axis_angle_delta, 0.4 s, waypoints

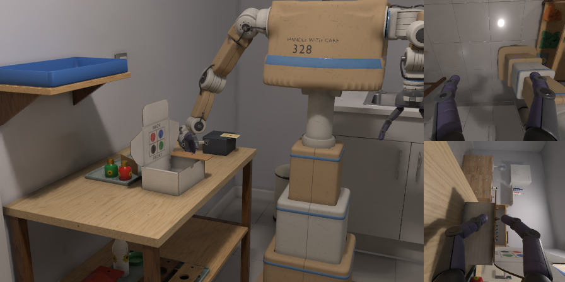R 239 -409 81, 79 61 -1, 1 0 100, 24, tips 0 -21 146, 0 20 147. L 278 299 217, 0 0 -100, 0 -100 0, 126, tips 0 75 146, 0 -74 147. Base. Camera 1704 236 574, -89 -36 -27, -37 93 0

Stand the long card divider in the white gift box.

right position: 3.2 -0.2 0.1; rotation: 0.11 0.09 0.99 0.5; gripper: 2.4; thumb: 0.0 0.0 0.0
left position: 0.0 0.0 0.0; rotation: -0.49 -0.85 0.18 0.1
base: 0.0 0.0 0.0
